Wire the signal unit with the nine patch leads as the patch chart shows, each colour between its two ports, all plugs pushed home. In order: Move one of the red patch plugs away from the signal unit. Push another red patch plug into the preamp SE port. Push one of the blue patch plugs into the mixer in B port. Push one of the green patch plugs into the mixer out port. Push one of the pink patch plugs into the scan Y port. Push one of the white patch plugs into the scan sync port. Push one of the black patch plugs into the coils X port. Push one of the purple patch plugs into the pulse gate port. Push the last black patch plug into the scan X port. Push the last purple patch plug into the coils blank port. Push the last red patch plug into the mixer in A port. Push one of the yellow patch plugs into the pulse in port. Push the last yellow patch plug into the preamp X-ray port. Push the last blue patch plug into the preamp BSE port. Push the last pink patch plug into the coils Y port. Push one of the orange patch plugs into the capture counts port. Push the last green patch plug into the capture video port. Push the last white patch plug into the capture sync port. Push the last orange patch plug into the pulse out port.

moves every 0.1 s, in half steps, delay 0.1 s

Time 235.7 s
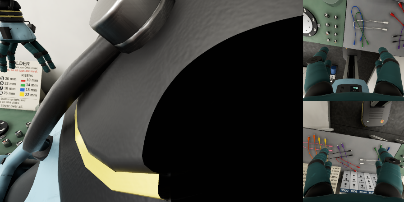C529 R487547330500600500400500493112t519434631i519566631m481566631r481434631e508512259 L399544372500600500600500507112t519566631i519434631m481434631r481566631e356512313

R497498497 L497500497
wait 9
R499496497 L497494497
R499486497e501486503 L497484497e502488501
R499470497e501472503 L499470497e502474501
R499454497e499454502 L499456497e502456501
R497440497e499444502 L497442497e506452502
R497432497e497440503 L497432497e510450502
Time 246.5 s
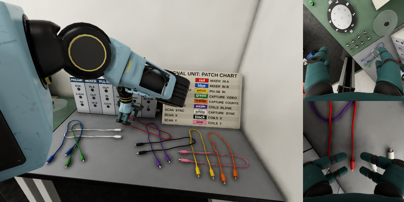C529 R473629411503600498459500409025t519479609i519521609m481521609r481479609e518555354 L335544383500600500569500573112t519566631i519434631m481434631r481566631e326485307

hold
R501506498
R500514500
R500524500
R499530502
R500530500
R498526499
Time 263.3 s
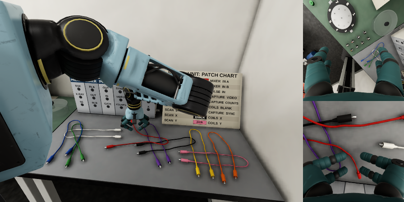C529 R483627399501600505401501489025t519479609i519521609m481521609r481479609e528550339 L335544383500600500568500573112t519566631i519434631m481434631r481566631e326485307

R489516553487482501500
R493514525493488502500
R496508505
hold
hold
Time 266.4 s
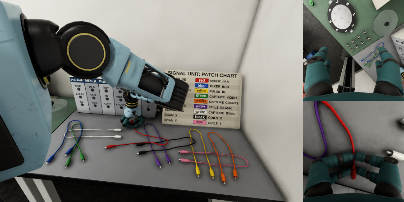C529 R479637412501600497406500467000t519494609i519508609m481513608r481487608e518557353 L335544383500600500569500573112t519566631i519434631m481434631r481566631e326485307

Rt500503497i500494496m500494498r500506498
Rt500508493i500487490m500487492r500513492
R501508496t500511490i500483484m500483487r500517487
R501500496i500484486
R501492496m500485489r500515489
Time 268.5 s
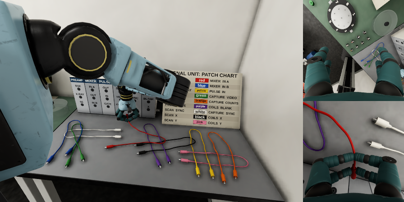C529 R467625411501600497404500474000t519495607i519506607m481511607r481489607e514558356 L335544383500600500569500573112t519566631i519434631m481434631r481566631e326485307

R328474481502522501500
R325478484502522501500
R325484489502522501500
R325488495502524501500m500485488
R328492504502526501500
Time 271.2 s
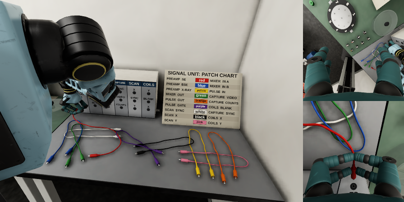C529 R400624422500600500400500508000t519495607i519506607m481511607r481489607e458566372 L335544383500600500569500573112t519566631i519434631m481434631r481566631e326484307

R504496525
R503496520
R501498513
hold
hold
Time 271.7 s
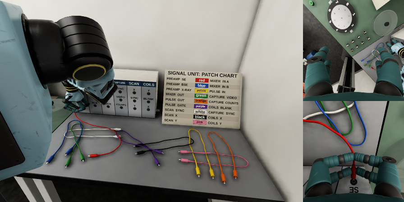C529 R401624427500600499400500507000t519495607i519506607m481511607r481489607e456563374 L335545383500600500569500573112t519566631i519434631m481434631r481566631e326484306

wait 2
R503498499
R503496499
hold
R502496501
hold
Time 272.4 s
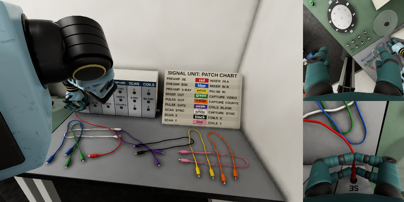C529 R401624427500600499400500507000t519495607i519506607m481511607r481489607e456563374 L335544383500600500569500573112t519566631i519434631m481434631r481566631e326484306

hold
R500498500
hold
R502498501
R502498501
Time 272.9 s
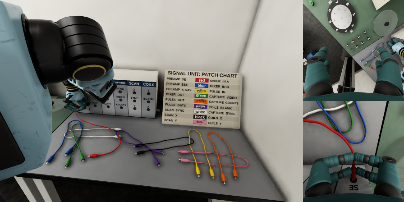C529 R401624428500600499400500507000t519495607i519506607m481511607r481489607e456563374 L335544383500600500569500573112t519566631i519434631m481434631r481566631e326484306

R501498503
R501498503
R503500503
R503500503
hold
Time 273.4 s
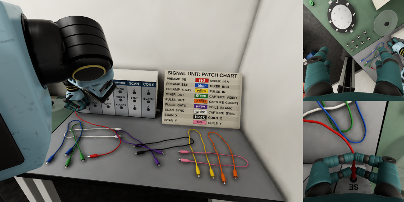C529 R401624428500600500400500507000t519495607i519506607m481511607r481489607e455562375 L335544383500600500569500573112t519566631i519434631m481434631r481566631e326484307

R503498503
hold
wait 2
R502498501
R502496501
R501496503
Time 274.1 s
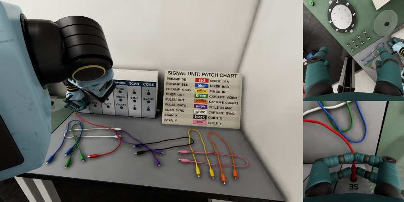C529 R401624429500600500400500507000t519495607i519506607m481511607r481489607e455562375 L335544383500600500569500573112t519566631i519434631m481434631r481566631e326484307

R502496505
R504496508
R504496512
R503498514
R505498517
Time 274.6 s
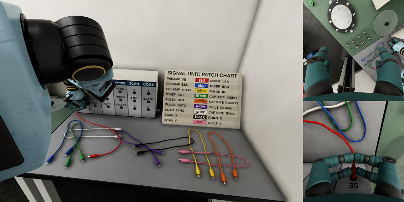C529 R401623429500600500400500507000t519495607i519506607m481511607r481489607e455561375 L335544383500600500569500573112t519566631i519434631m481434631r481566631e326484307

R506500519
R506498519
Rm500485488
hold
R504496506
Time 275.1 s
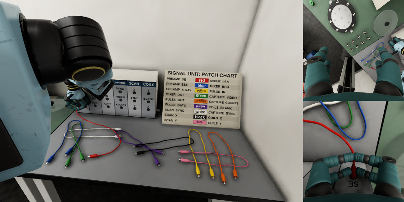C529 R401623431500600500400500507000t519495607i519506607m481511607r481489608e453560376 L335544382500600500569500573112t519566631i519434631m481434631r481566631e326485307

R504498501r500516487
R503498497
R502498494
hold
hold
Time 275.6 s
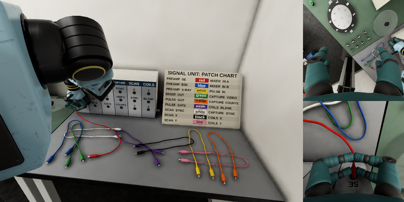C529 R401623430500600500400500507000t519495607i519506607m481511607r481489608e454561375 L335545383500600500569500573112t519566631i519434631m481434631r481566631e326485307

hold
hold
hold
R502496494
hold
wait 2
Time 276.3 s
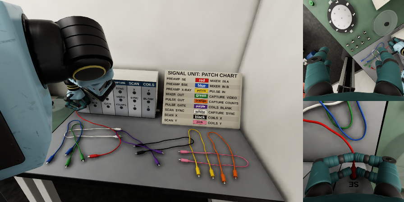C529 R401623430500600499400500507000t519495607i519506607m481511607r481489608e455561375 L335545383500600500569500573112t519566631i519434631m481434631r481566631e326484306

hold
R501498496t500508493i500487489m500487489r500514489
Rt500499498i500498496m500495495r500505495
Rt500488501i500510501m500506500r500494500
R501496498t500484502i500515502m500510502r500490501
Rt500485502i500516502m500510502r500490502
R501492498t500493501i500509501
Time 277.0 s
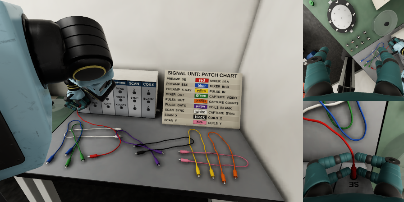C529 R401623430500600499400500507017t519482609i519516608m481517608r481483608e455561375 L335544383500600500569500573112t519566631i519434631m481434631r481566631e326484306

R501484496i500503500m500502500r500498500
R502476494t500501500e508492507
R501466485
R499462474503496499500
R497464445501478498500
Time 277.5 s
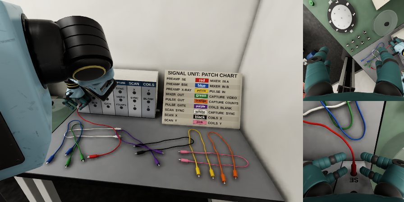C529 R401620430500600500400500507026t519479609i519521609m481521609r481479609e456561376 L335544383500600500569500573112t519566631i519434631m481434631r481566631e326484306

R496474419501452498500
R495484409501422498500
R497494409498400499500
R500500415499386497500
R500506415497382497500
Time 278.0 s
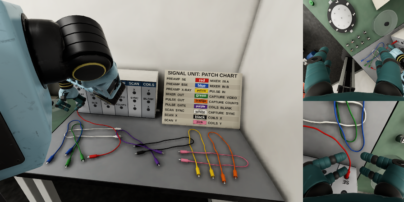C529 R400615414500600502407501464026t519479609i519521609m481521609r481479609e467565374 L335544383500600500569500573112t519566631i519434631m481434631r481566631e326484307

R501508411499382497500
R500510408497382497500
R500512402497382497500
R501514400497382497500
R503516399499384497500
